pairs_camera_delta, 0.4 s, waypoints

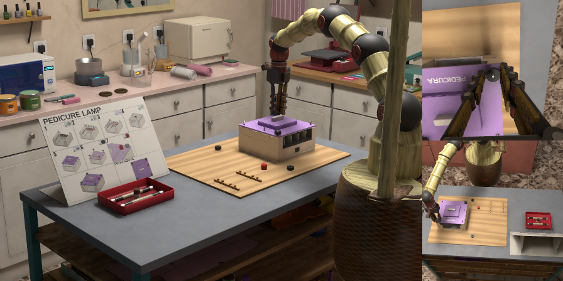R 271 -126 2620, 0 95 32, 76 -21 62, 28. Base. Camera 844, 0 -95 -31

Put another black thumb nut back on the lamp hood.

position x=+0 y=-6 z=-2 rotation rx=+0.0 ry=-0.1 rz=+0.0 grip=+7 | base forward=+0 left=+0 turn_left=+0.0
